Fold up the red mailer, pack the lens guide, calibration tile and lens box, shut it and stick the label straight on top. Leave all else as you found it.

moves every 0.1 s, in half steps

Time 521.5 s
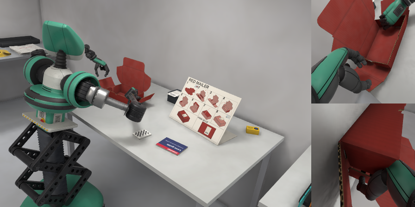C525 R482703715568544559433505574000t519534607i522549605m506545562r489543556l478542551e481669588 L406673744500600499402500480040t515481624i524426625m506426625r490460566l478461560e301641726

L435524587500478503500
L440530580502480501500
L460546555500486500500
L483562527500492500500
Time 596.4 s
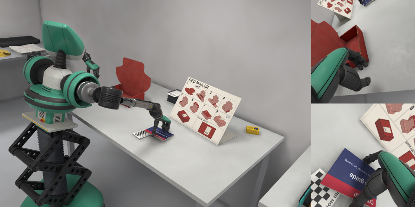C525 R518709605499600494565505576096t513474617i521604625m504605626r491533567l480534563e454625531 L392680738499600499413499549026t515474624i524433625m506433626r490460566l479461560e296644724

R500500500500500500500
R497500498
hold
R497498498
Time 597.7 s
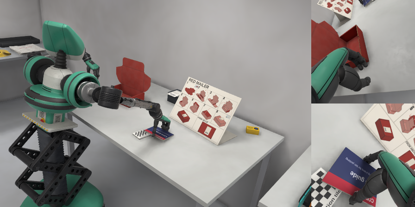C525 R517709605499600494565505576096t516487623i521606624m504606626r491533567l480534563e454624530 L392680738499600499413499549026t515474624i524433625m506433626r490460566l479461560e296644724

Rt502510502i501499500
Rt503511503
Rt502514503i501500500
Rt502518503i501502499
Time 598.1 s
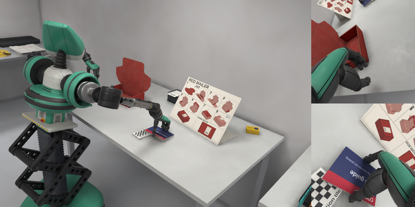C525 R517709605499600494565505576096t518491624i522607624m504608626r491533567l480534563e454624530 L392680738499600499413499549026t515474624i524433625m506433626r490460566l479461560e296644724

Rt501517503i500503499
hold
Rt499495499i499495502m500499500
Rt498488497i499493503
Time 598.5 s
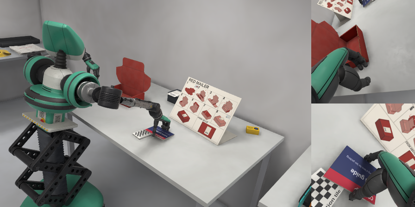C525 R517709605499600494565505576096t518491624i521609623m504610625r491533567l480534563e454624530 L392680738499600499413499549026t515474624i524433625m506433626r490460566l479461560e296644724

Rt498484495
Rt498484493i500495502
Rt499487494i500496501
Rt499495497i500496501
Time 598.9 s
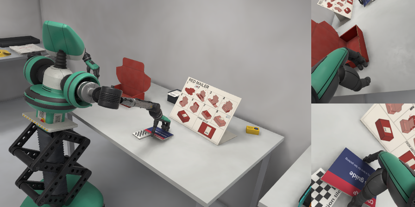C525 R517709605499600494565505576096t517476618i521601626m504609625r491533567l480534563e454624530 L392680738499600499413499549026t515474624i524433625m506433626r490460566l479461560e296644724

Rt500499499i499496501
hold
hold
hold
R495502496498504496500
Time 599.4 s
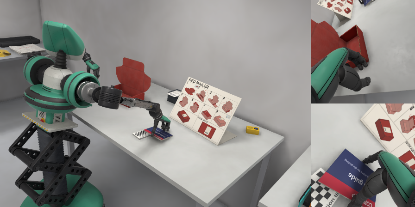C525 R517709605499600494565505576096t516475617i520597627m504609625r491533567l480534563e454624530 L392680738499600499413499549026t515474624i524433625m506433626r490460566l479461560e296644724

R491504496499506492500
R485504494500504493500
R483500490
R482500487
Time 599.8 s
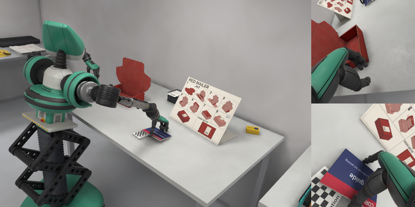C525 R515710603504600493567503574096t517475617i520597627m504609625r491533567l480534563e451622529 L392680738499600499413499549026t515474624i524433625m506433626r490460566l479461560e296644724

R482500487
R482500487
R482500487
R483500486t500501501
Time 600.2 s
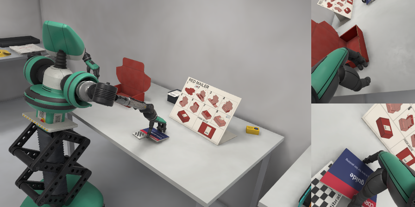C525 R511710601504600493567503574096t517474617i520598627m504609625r491533567l480534563e448620528 L392680738499600499413499549026t515474624i524433625m506433626r490460566l479461560e296644724

R483500486t499500500
R482500487t499501500
R484500488t500501501
R485502487t501500500
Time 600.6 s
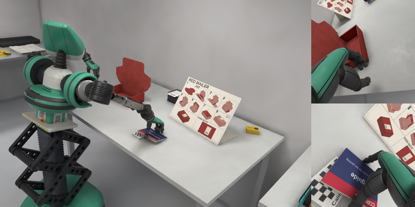C525 R508710598504600493567503574096t516475617i520599626m504609625r491533567l480534563e445617527 L392680738499600499413499549026t515474624i524433625m506433626r490460566l479461560e296644724

R485502487t500498499
hold
R498500499
Rt500501500
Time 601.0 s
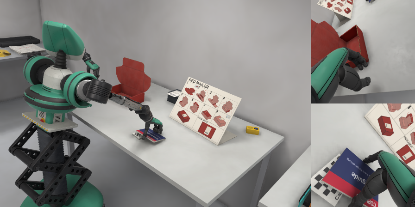C525 R506710597504600493567503574096t516473616i519599626m504609625r491533567l480534563e443616527 L392680738499600499413499549026t515474624i524433625m506433626r490460566l479461560e296644724

hold
hold
Rt500500501m500501499
Ri500503499
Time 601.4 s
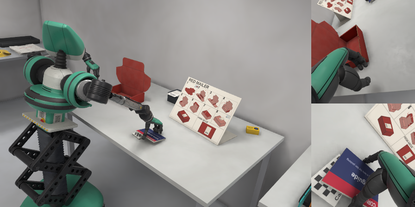C525 R506710597503600493567503574096t516472616i519599626m504609625r491533567l480534563e443616527 L392680738499600499413499549026t515474624i524433625m506433626r490460566l479461560e296644724

Ri500504499
Ri500506498
Ri500505498
Ri500502499
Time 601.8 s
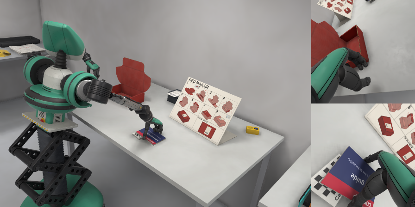C525 R506710597503600493567503574096t516475618i519602625m504610625r491533567l480534563e443616527 L392680738499600499413499549026t515474624i524433625m506433626r490460566l479461560e296644724

Ri500499500
R500500500
hold
Ri501505498
Ri501506498
hold
Ri501506498
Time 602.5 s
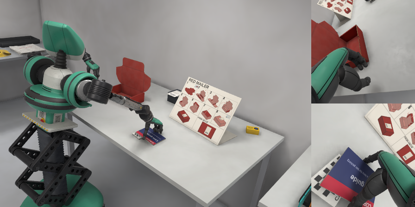C525 R506710597503600493567503574096t516474617i520599626m504610625r491533567l480534563e443616527 L392680738499600499413499549026t515474624i524433625m506433626r490460566l479461560e296644724

R502498501i500506498
R503496502i500506498
hold
Ri501506498
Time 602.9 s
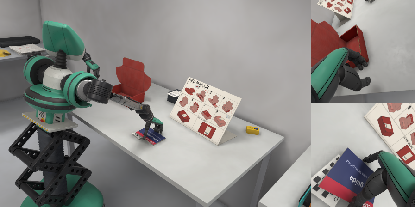C525 R507709597503600493567503574096t516474617i520603625m504610625r491533567l480534563e443616527 L392680738499600499413499549026t515474624i524433625m506433626r490460566l479461560e296644724

R500498500
Ri501505498
Rt499503502m500496501
hold
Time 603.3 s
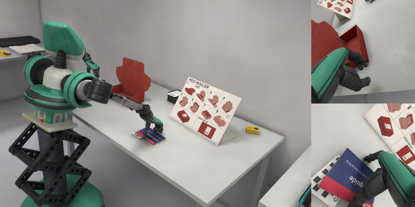C525 R507709597503600493567503574096t516476618i521606624m504609625r491533567l480534563e443616527 L392680738499600499413499549026t515474624i524433625m506433626r490460566l479461560e296644724

hold
hold
hold
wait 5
R494500491510504507500
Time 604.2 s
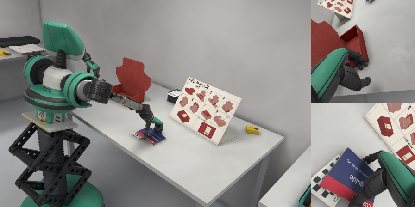C525 R507709597503600493567503574096t515477619i521606624m504606626r491533567l480534563e443616527 L392680738499600499413499549026t515474624i524433625m506433626r490460566l479461560e296644724

R492502484519510511500
R495502487514508508500
R499502494
R500502500502500501500
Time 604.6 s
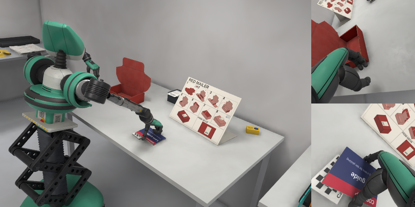C525 R505710595498600502570500571096t515477619i521606624m504606626r491533567l480534563e441616526 L392680737499600499413499549026t515474624i524433625m506433626r490460566l479461560e296644724

Ri501503499
hold
Ri500503499
hold
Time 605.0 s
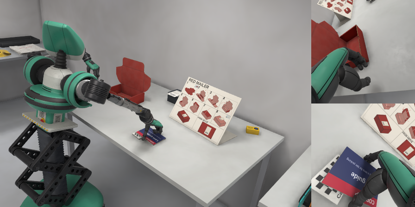C525 R505710595498600502571500571096t515477619i521609623m504606626r491533567l480534563e441616526 L392680738499600499413499549026t515474624i524433625m506433626r490460566l479461560e296644724

hold
Rt501510504i500494502m500493501
Rt502508503
Rt502509504
Rt501502501i500498501m500494500
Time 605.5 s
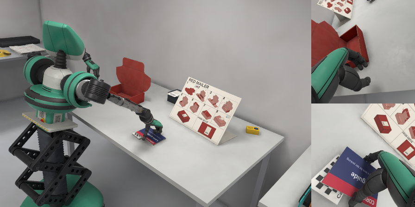C525 R505710595498600502570500571096t516483621i521604625m504602626r491533567l480534563e441616526 L392680738499600499413499549026t515474624i524433625m506433626r490460566l479461560e296644724

Rt501501501i499497501m499494500
hold
Rt500502501i499497501
Rt499503501i500497501m500497500
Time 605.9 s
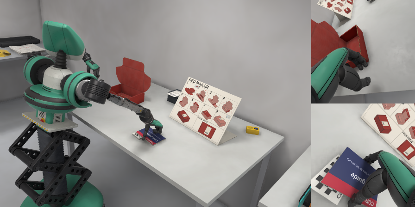C525 R505710595498600502570500571096t517481621i520602625m503599626r491533567l480534563e441616526 L392680738499600499413499549026t515474624i524433625m506433626r490460566l479461560e296644724

hold
Ri501499500m501498500
hold
hold
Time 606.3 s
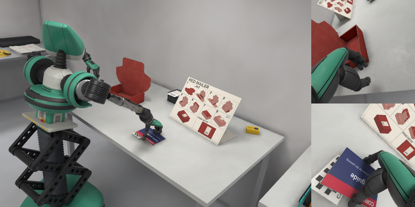C525 R505710595498600502571500571096t516480620i521602626m504599626r491533567l480534563e441616526 L392680738499600499413499549026t515474624i524433625m506433626r490460566l479461560e296644724

Rt498506502i500503499m500497500
Rt499507503
Rm500496500
Ri500503499
Rt500505502i501503499m500495500
Ri501503499
Ri500501500
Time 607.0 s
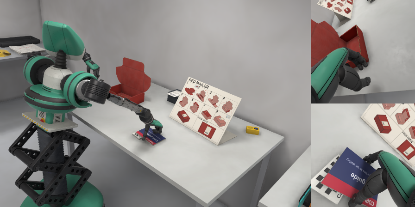C525 R505710595498600502570500571096t516481621i522605624m504599626r491533567l480534563e441616526 L392680738499600499413499549026t515474624i524433625m506433626r490460566l479461560e296644724

hold
hold
Ri500498501
Ri500499500m500496500
Ri501500500m501499500r500501500l501500499
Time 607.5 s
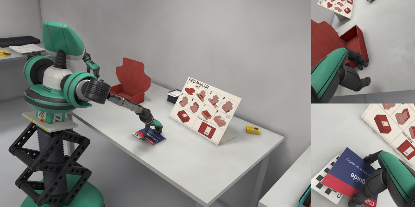C525 R505710595498600502570500571096t516481621i521603625m504599625r491533567l480534563e441616526 L392680738499600499413499549026t515474624i524433625m506433626r490460566l479461560e296644724

Rt499506502i502502499m502503500r500502500l501501500
Rm502506500r499505499l500503498
Ri502503499m502506500r499503500l499504496
Rt500506503m501504500l499503497
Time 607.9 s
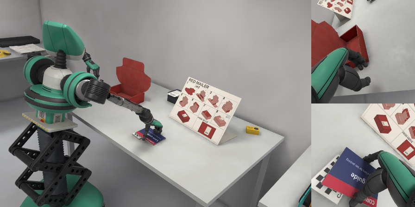C525 R505710595498600502571500571096t515483621i523605625m506605626r490537567l479537559e441616526 L392680738499600499413499549026t515474624i524433625m506433626r490460566l479461560e296644724

Rt500507503r500502500l499502499
Rt501507503r500502500
Rt501507502
Rt501505502i500499501m500497500r500502500
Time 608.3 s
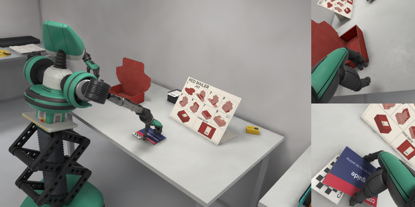C525 R505710595498600502570500571096t515486622i524607624m507606626r490539567l478539559e441616526 L392680738499600499413499549026t515474624i524433625m506433626r490460566l479461560e296644724

Rt500503501m500495500
Rt500502501
Rt500512503i500498501m500499500r500500499
Rt501518505i500496502m500498501r500500497l501501498
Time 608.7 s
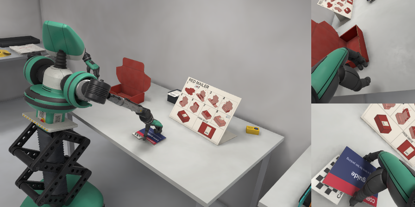C525 R505710595498600502570500571096t514486622i524607624m506605625r490540566l478539559e441616526 L392680738499600499413499549026t515474624i524433625m506433626r490460566l479461560e296644724

Rt501522505i500493502m500495501
Rt501519505m500493501r500500497l501501497
Ri499491503m500492501r500500497
Rl500500498
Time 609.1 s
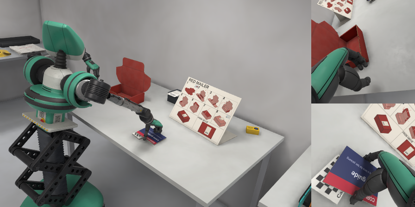C525 R505710595497600502570500571096t515488623i524607624m507606626r491540562l479540556e441616526 L392680738499600499413499549026t515474624i524433625m506433626r490460566l479461560e296644724

Rr500500497l500500498
hold
Rt501518504r499500497l500501498
hold
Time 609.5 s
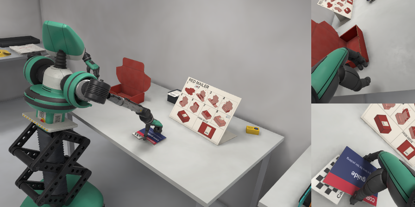C525 R505710595498600502570500571096t514488623i524607624m507605626r490540559l479540553e441616526 L392680738499600499413499549026t515474624i524433625m506433626r490460566l479461560e296644724

Rr500501497l500501498
R500498500
R500494500
R500492500m499493501r499501499l500501499
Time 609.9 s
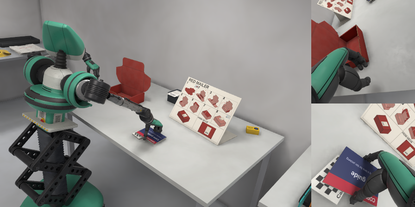C525 R505709595498600502571500571096t515489623i524607624m506605626r490541557l478541552e441616526 L392680738499600499413499549026t515474624i524433625m506433626r490460566l479461560e296644724

R500490500
hold
Rr500502499
hold
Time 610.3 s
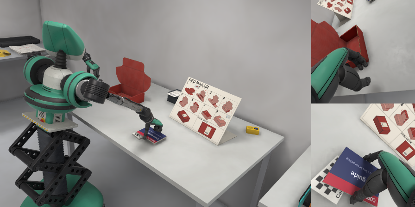C525 R505708595498600502570500571096t515489623i524607624m506605626r490543556l478542551e440616526 L392680738499600499413499549026t515474624i524433625m506433626r490460566l479461560e296644724

hold
R500492500
R499482502
R492474514
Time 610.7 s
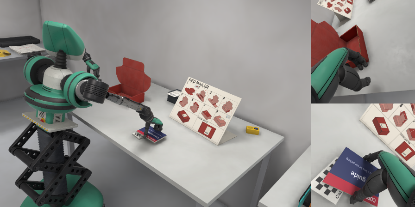C525 R505706596498600503571500571096t515489623i524607624m506605626r490543556l478542551e439615525 L392680738499600499413499549026t515474624i524433625m506433626r490460566l479461560e296644724

R487468532
R478468555
R469468574
R465470583e530512509
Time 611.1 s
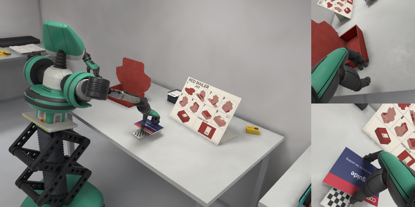C525 R501700606498600502571500571096t515489623i524607624m506605626r490543556l478542551e441613527 L392680738499600499413499549026t515474624i524433625m506433626r490460566l479461560e296644724

R467470584e537526507
R468470583
R466472582
R465474586500498500500t500516504m501492501
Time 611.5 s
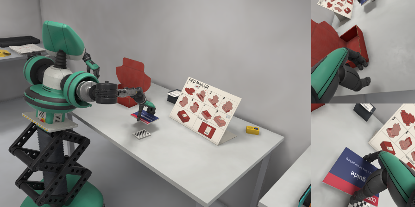C525 R493694626498600502571500571096t515489623i524607624m506605626r490543556l478542551e450619530 L392680738499600499413499549026t515474624i524433625m506433626r490460566l479461560e296644724

R463478589
R462482594500496500500
R462484594500496497500
R462486594500496497500t501517503i500494502m500494500
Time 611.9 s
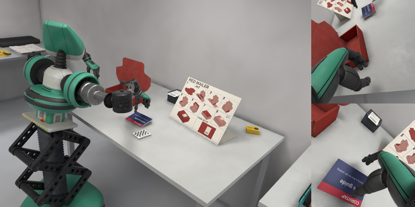C525 R487690643498600502569500573084t515501626i523600626m507599627r490543556l478542551e467632540 L392680738499600499413499549026t515474624i524433625m506433626r490460566l479461560e296644724

R461488595498496499500t500508500i500498500
R462488594498496499500t500489498i500503499m500501499r500497510l501497509
R477490560t500488498i500500499m500500499
R489496522t500495499i500502500m500499500l501498506
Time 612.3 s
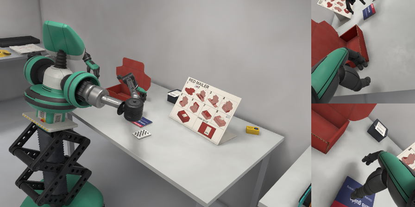C525 R480688661499600500567500574087t515496625i523599626m506598625r490540565l479539559e479651558 L392680738499600499413499549026t515474624i524433625m506433626r490460566l479461560e296644724

Rt500496499i500502500m500500499r500500503l500500502
Rt500498500i501500500m500499500r500500501
R501500498500498500500t500502500i500496500m500497500r500500499l500500499
Rt500510502i500494501m500494501r500500497l501500497
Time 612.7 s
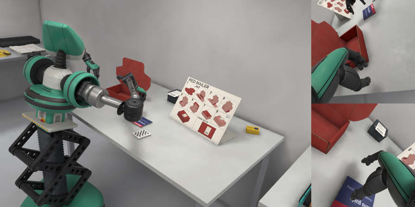C525 R480688661499600501567500574083t515498625i523595627m506596625r490540565l479539559e479652559 L392680738499600499413499549026t515474624i524433625m506433626r490460566l479461560e295644724

Rt500511502i500497500m500494500
Rt500496499i500508498m500504500r500500502l500500501
R502500494i501509497
R505504479500502500500t500492498r500500502
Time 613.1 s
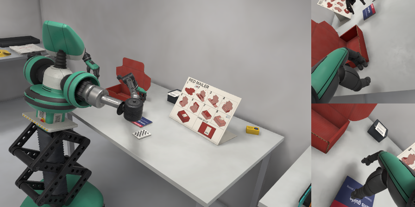C525 R480688660499600501567500574085t515497625i523596627m506598626r490540566l479539559e479651558 L392680738499600499413499549026t515474624i524433625m506433626r490460566l479461560e296644724

R510508458500504500500i500503498
R517514431500508500500i500503498
R522518418500508497500i500504498
R520516428498506499500t500503500i500507498m500498500
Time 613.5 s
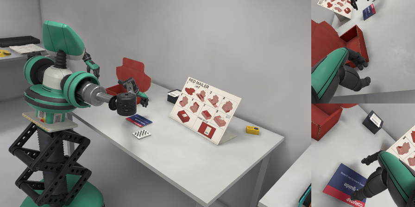C525 R484691646501600500570499571087t515496625i523595627m506599626r490540566l479539559e471638545 L392680737499600499413499549026t515474624i524433625m506433626r490460566l479461560e296644724

R512510452500504500500t500511501i500503499m500495500r500500498l500500498
R506504477t500518502i500498501m500491500r500500497l501500497
R502500494500502500500t500496500i501504499m500502500r500500501l500500501
Rt500490499i501504498r500500502
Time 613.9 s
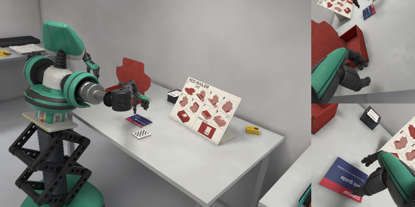C525 R485692642500600500572499570078t515503626i524598627m506595626r490540565l479539559e466630539 L392680738499600499413499549026t515474624i524433625m506433626r490460566l479461560e295644724

R500500500l500500502
Rt500495499i500503499
Rt500493498i500508497m500504499r500500502
Rt498484494i499514493m499510496r499502517l501499510
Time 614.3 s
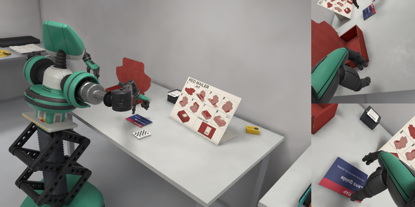C525 R485692642500600500572499570095t515492624i524604624m506600625r490540568l479539560e466630539 L392680738499600499413499549026t515474624i524433625m506433626r490460566l479461560e296644724

Rt500476489i498523487m498520491r497531544l498511534
Rt503477486i497522486m498527485r497574541l493550543
Rt501484488i498513491r498583517l490584513
Rt499492492i499507494r501553496l492569491
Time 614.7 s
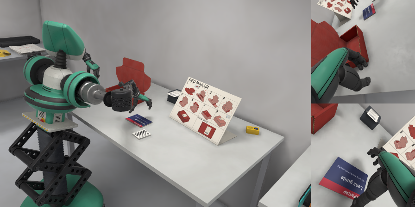C525 R485692642500600500572499570096t516466609i521627610m504628610r487616612l470606601e466630539 L392680738499600499413499549026t515474624i524433625m506433626r490460566l479461560e296644724

Rt499497496m500504497l498533482
Rr500509495l501508492
R500500500t500503503i500494505m500495504r500501502l503498503
R500506500t500509508i500488510m500489509r500493507
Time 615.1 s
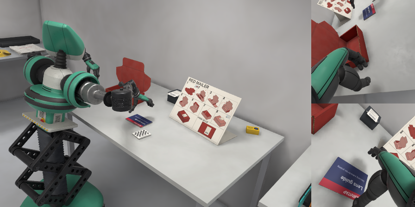C525 R485693642501600500572499570096t515466609i521626611m504627611r488627608l471620590e466630539 L392680738499600499413499549026t515474624i524433625m506433626r490460566l479461560e296644724

R500512500t500511509i500488510m500488510r500489509
R500518500t500510507i500493505m500495504r500495504l501497503
R500520500t500505504i500496502r500497502l500496504
R500518500t500504501i500493502m500497500
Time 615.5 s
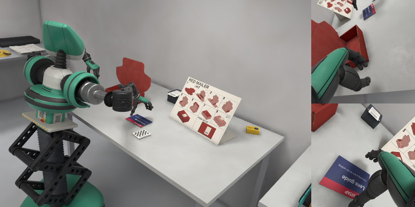C525 R485696642500600500572499570096t515477618i521616618m504619618r488618615l472615594e467631540 L392680738499600499413499549026t515474624i524433625m506433626r490460566l479461560e296644724

R498514499t500495496i500499500m500497502
R500508500t500499499
R500504500t500505502i500500501m499500500
Rt500499500i500502499m499500500
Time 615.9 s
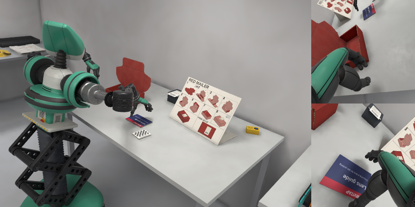C525 R485698642500600500572499570096t515479618i521614619m504617619r488617615l472614595e467632540 L392680738499600499413499549026t515474624i524433625m506433626r490460566l479461560e296644724

Rt500500501
Rt500499500i500502499
hold
R500502500
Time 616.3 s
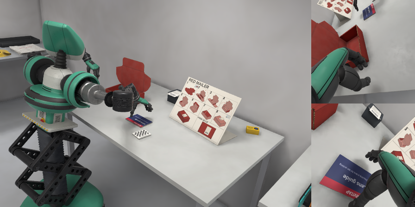C525 R485698642500600500572499570096t515478618i521616618m504617619r488617615l472614595e467632540 L392680738499600499413499549026t515474624i524433625m506433626r490460566l479461560e296644724

R500514500
R500530500
R502546501
R500550503
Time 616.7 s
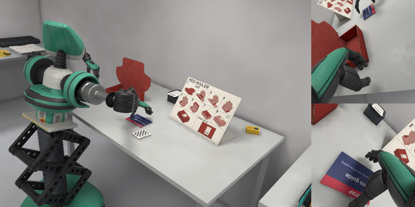C525 R485705642500600500572500570096t515478618i521616618m504617619r488617615l472614595e468634542 L392680738499600499413499549026t515474624i524433625m506433626r490460566l479461560e296644724

R499538502
R500520500
R500508500
hold
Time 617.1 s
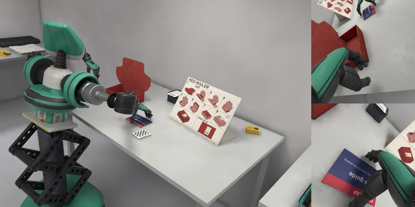C525 R485710642500600500572499570096t515478618i521616618m504617619r488617615l472614595e470636543 L392680738499600499413499549026t515474624i524433625m506433626r490460566l479461560e296644724

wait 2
R501502498
R500508500
R498514499
R498514499
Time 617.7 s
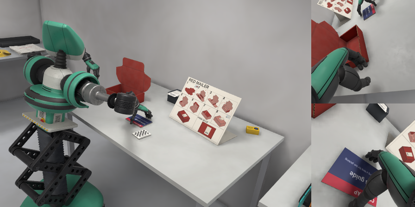C525 R485711642500600500572499570096t515478618i521616618m504617619r488617615l472614595e470637543 L392680738499600499413499549026t515474624i524433625m506433626r490460566l479461560e296644724

R500510500
R500506500
R500506500m501500500
hold
